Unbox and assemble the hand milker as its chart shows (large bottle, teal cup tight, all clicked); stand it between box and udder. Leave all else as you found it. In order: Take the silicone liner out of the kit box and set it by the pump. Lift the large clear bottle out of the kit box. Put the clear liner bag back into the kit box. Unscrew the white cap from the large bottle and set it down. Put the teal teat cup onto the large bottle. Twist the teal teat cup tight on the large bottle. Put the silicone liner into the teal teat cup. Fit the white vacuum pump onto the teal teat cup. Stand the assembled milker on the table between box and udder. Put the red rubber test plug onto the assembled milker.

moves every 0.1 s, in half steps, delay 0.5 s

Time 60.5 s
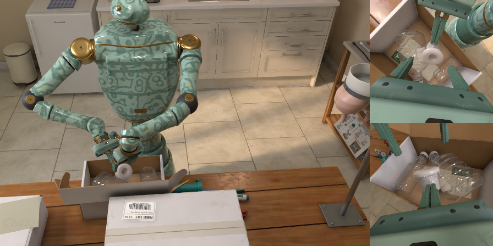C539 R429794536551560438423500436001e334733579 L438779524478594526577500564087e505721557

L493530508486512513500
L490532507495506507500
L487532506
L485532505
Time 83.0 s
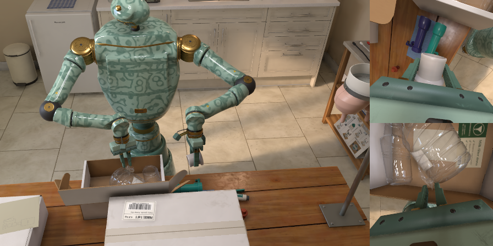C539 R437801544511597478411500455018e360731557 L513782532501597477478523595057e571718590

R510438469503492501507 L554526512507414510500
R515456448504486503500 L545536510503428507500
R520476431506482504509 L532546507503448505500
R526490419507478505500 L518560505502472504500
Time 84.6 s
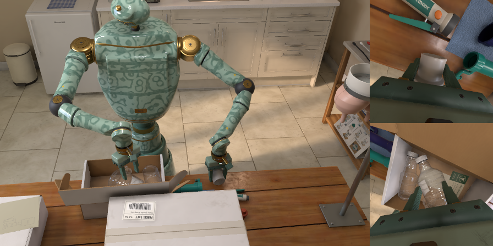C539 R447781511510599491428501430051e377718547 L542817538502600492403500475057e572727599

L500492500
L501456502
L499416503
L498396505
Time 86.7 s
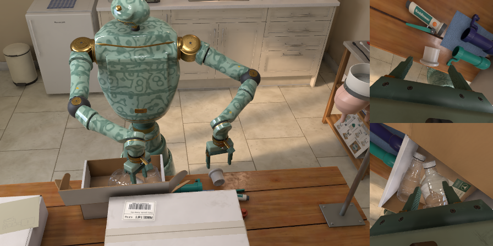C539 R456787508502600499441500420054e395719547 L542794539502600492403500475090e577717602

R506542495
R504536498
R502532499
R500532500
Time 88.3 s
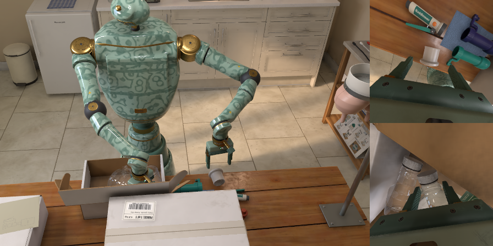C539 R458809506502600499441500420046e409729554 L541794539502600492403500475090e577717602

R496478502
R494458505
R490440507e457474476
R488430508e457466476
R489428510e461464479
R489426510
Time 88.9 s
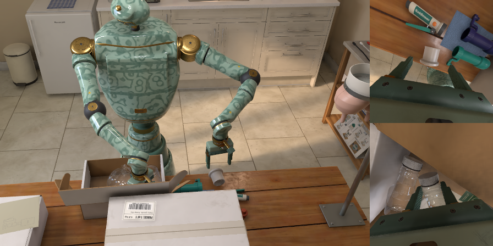C539 R458808506502600499440500420045e408729554 L542794539502600492403500475090e577717602

R486426509503502501500
R477430509503508501500
R467436509501514502500
R454444511503524501500
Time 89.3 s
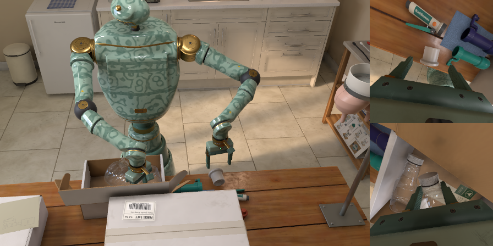C539 R456797507502600498440500420045e399724549 L541794539502600492403500475090e577717602

R442452512503532501500
R426462511502540499500
R413468513503548501500
R407472514503554501500
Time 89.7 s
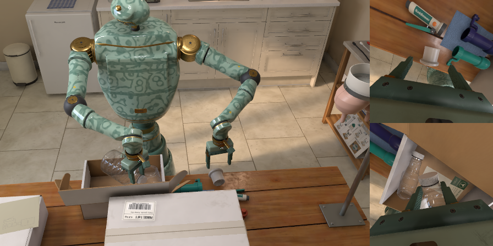C539 R453782508502600498438500421045e390717546 L542794539502600492403500475090e577717602

R405476514503556501500
R407478514503554501500
R415478512503550501500
R438484510503538501500
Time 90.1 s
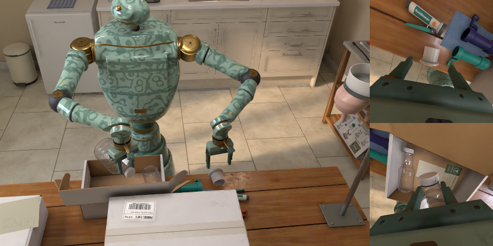C539 R441771510502600498422500437045e376710545 L542794539502600492403500475090e577717602

R461490507503524501500
R482494504
hold
hold
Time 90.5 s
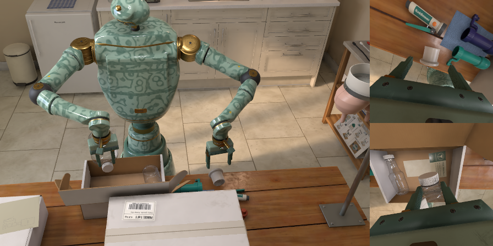C539 R421766513501600498404500473045e357704549 L541794539502600492403500475090e577717602

R500500500500502500500
hold
hold
R514506493 L491488500498508501500
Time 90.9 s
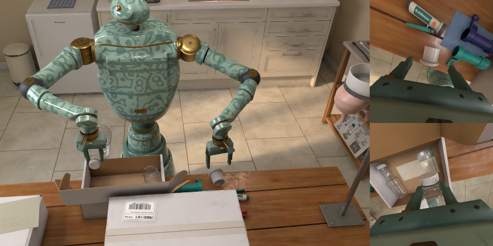C539 R412764515500600499400500492045e350701553 L541794539502600492403500475090e577717602

R530514484 L479474499498520501500
R537516480 L463454498496538502500
R535516481 L446436495495554504500
R536516483 L436424495495564503500
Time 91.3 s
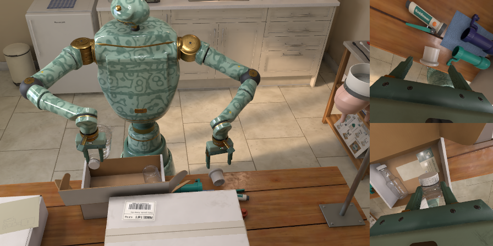C539 R411764515500600500400500493045e350701553 L541794539502600492403500475090e577717602

R536514483 L429420496492566502500
R535514481 L427424495491564504500
R533514482 L423430497492562506497e490482469
R522510490 L418438499491558509500
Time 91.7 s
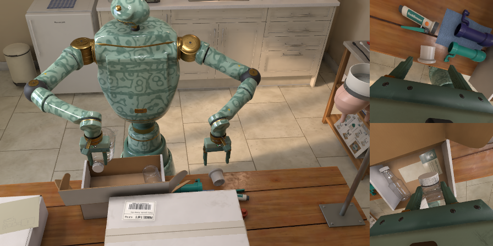C539 R416766512500600500400500493045e355703550 L537789538500600490400499491090e578716601

L413442499490554511500
L406450503492548515500
L402458505493544517495
L397464507492540520500
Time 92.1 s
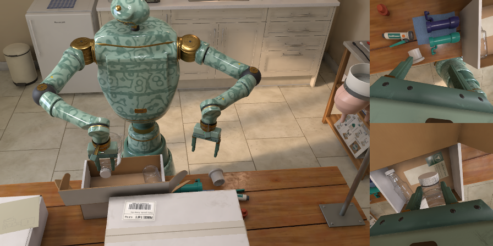C539 R424770507500600500400500493045e364705547 L522772537491599486408497538090e577712597

L393468507492538524496
L393470507490536525500
L393470507490534525497
L393470507487534524500
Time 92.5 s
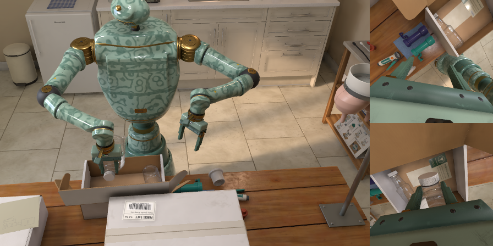C539 R427771506500600499400500493045e367706546 L504759537478596486431495572087e573711590

L393470507485532525496
L397470507483530526500
L409474508484526523500
L432480506488520517500
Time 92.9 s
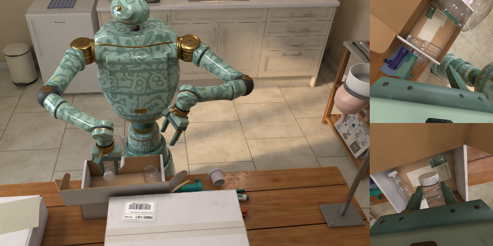C539 R427771506500600499400500493045e367706546 L481752539459591489457491590078e565714581

L457486503493512512500
L480494501
hold
hold
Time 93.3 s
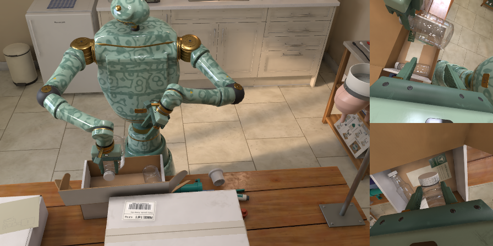C539 R427771506500600499400500493045e367706546 L458746540441581493482495598071e554720573

L496506500
L488514499500500500497
L477524498
L469534495e470530497
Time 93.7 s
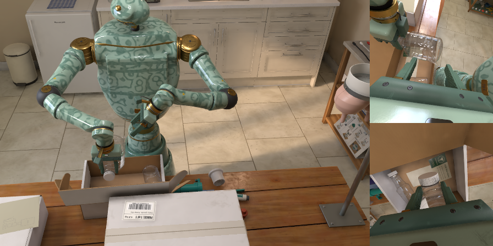C539 R427771506500600499400500493045e367706546 L447743541434575495492500600071e548723570

L467538496
L468536498
L472532498
L477528498498500501489
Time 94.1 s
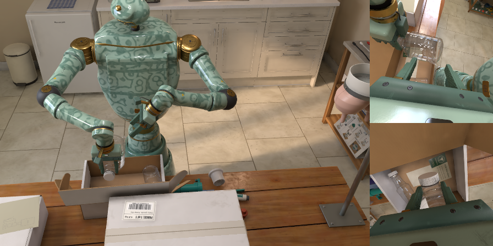C539 R427771506500600499400500493045e367706546 L446745541433574495492500600068e547724569

L479520499
L485514501
L492508502
hold
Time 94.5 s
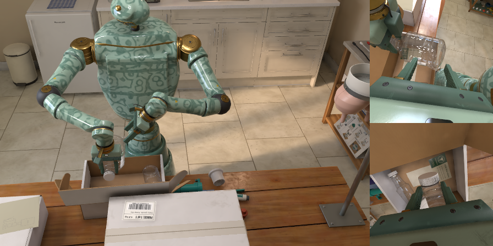C539 R427771506500600499400500493045e367706546 L440751540433574495492499600068e541730569

hold
L500500500500500500490
L500500500500500500490
L500500500500500500490
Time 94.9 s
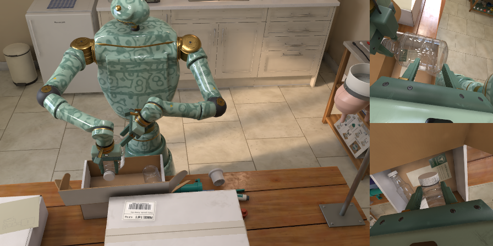C539 R427771506500600499400500493045e367706546 L435757540433574495492500600057e537733569

L501500502499500498490
L501500502499500498496
L498498501500500500500
hold
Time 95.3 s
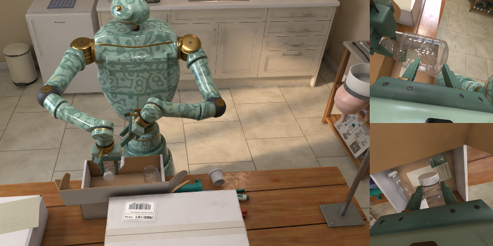C539 R427771506500600499400500493045e367706546 L434758539433574495492500600047e536734569

L501498502500500500490
L501500502500500500490
hold
hold
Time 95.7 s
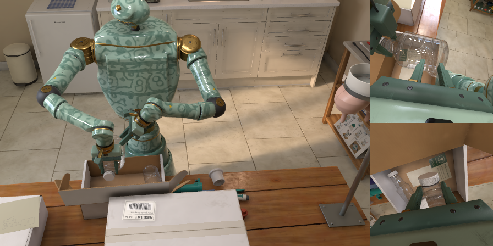C539 R427771506500600499400500493045e367706546 L434758539434575495492500600033e536733569

L500498500500500500490
L500498500500500500490
L501498502500500500493
L501500502500500500493
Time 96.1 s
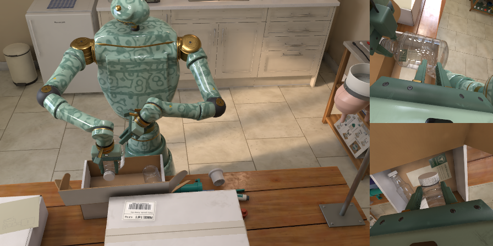C539 R427771506500600499400500493045e367706546 L434758539433574495492500600023e536733569

L500500500500500500495
hold
hold
hold
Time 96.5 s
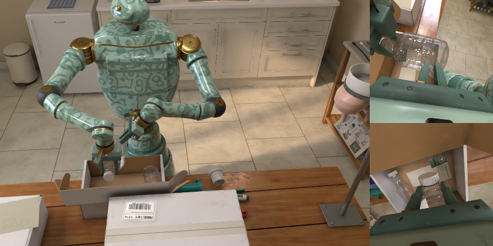C539 R427771506500600499400500493045e367706546 L434758539433574495492500600013e536733569

hold
hold
L506490508
L513482514
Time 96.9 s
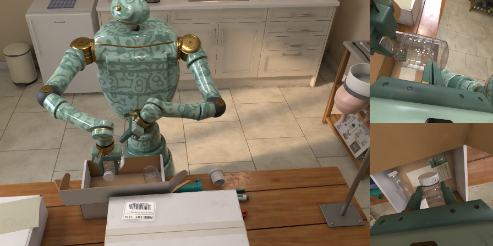C539 R427771506500600499400500493045e367706546 L434758539433574495492500600002e536733569

L518480514
L518480514
R498500501500498500500 L516478515
L515478513
L511486508
hold
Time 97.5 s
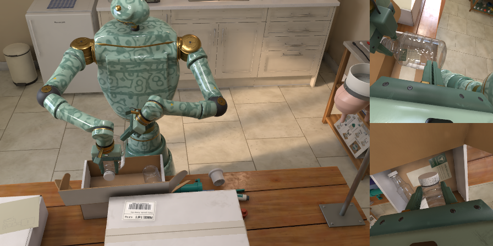C539 R427771506500600500400500493045e367706546 L436756541433574495492500600002e538733569

R497500499
hold
hold
hold
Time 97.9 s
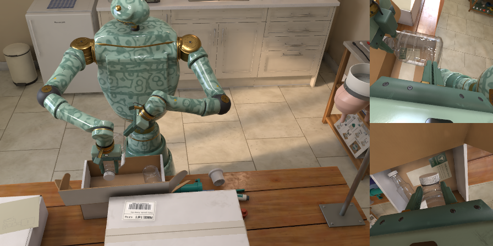C539 R427771506500600501400500494045e368706546 L439752543433574495492500600002e542730569

L507492510
L512484516
L516480519
L516482519
L511488513
L503494507
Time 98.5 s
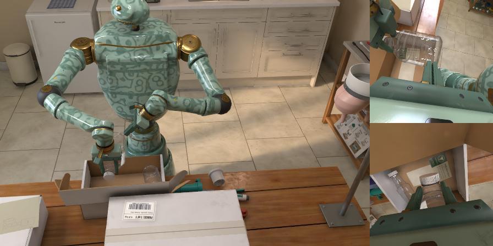C539 R427771506500600500400500494045e368706546 L440751544433574495492500600002e542730569

hold
L502498504
hold
hold
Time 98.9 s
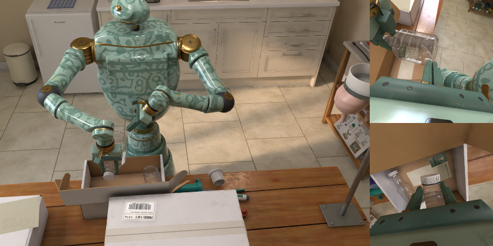C539 R427771506500600500400500494044e368706546 L442748547433574494492500600002e545728570

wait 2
L508490512
L514484520
L517480523
L515480522
L508488512
L502496504
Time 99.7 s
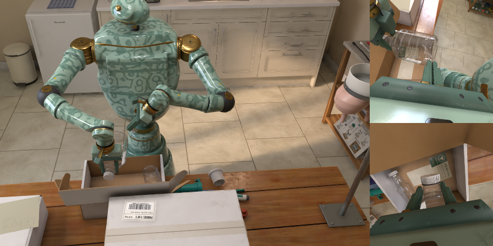C539 R427771506500600501400500494044e368706546 L443748547433574494492500600002e546728570

hold
hold
R485492505 L505518487502500486500
R469486510 L509538473501500471500
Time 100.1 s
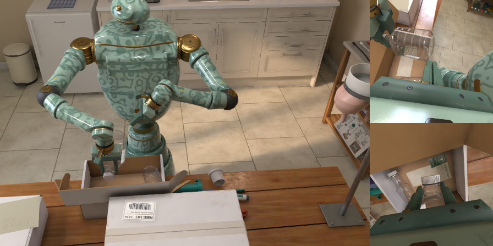C539 R427771506500600500400500492044e367706546 L446744551433574495492500600002e549725571

R461484512 L511544468502500463500
R461486512 L511542468502500463500
R461486512 L514542469502500463500
R461486512 L516542468502498463500
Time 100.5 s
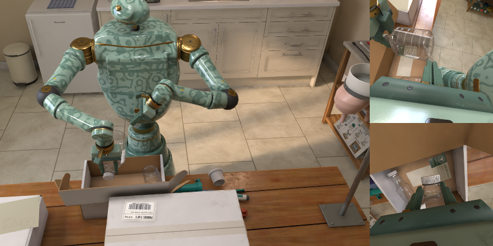C539 R427771506500600500400500492043e367706546 L446744551434575495492500600002e549725571

R461484512 L515540466502498463500
R463484511 L513540467503500465500
R463486511 L512542470501500466500e448490480
R466486512 L510546471501500469500
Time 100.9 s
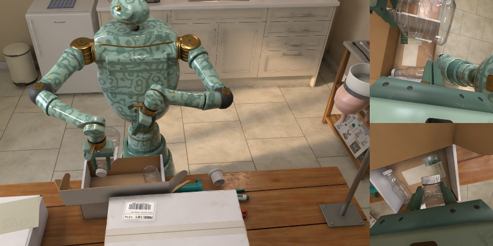C539 R418768508500600499400500492043e360704549 L449754544456590497493500600002e543719565

R477490509 L503556474501500475500
L494566478500500482500
L487580482499500489500
L482590486499500494500
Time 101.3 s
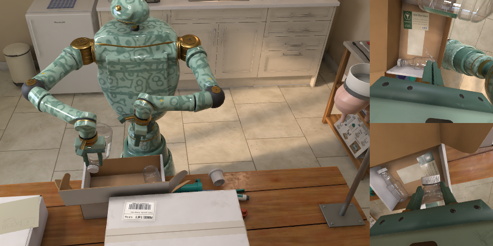C539 R410765511500600499400500492043e352702552 L452763537481598499492499600002e533713559

L480594492
L481590493
L485586496
L490580498
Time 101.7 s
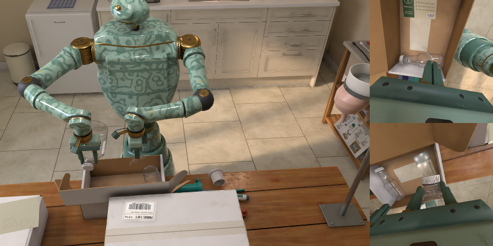C539 R406764512500600500400500492043e347701554 L452774532497600500492499600002e521715556

L496572500
L498562501
L498546501
L499530503
